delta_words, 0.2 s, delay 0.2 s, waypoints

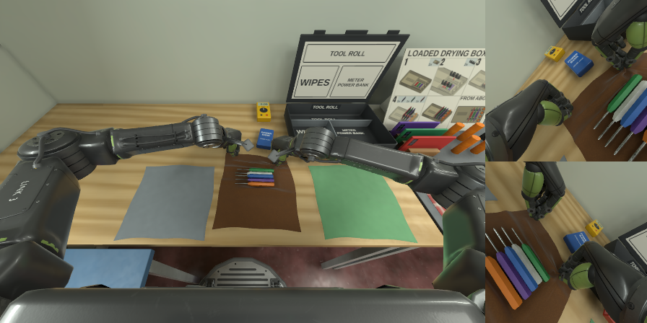R 123 489 382, -1 100 2, -36 -2 93, 0, tips 15 38 125, 21 48 125, 5 46 125, -13 47 122, -27 49 109. L -31 478 410, 2 100 3, -37 3 -93, 0, tips 14 -44 124, 22 -52 126, 4 -51 125, -13 -51 122, -27 -54 110. Base. Head 0 52. Camera 504, 0 79 61, 100 0 0

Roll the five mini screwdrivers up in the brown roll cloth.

R right 1 down 4 tipaway 0 open 1t506542476i497477488m501489494r500500500l500500500 L left 1 near 1 ccw 1 open 20t501517500i500485500m500485500r500486500l500487500 B500500500
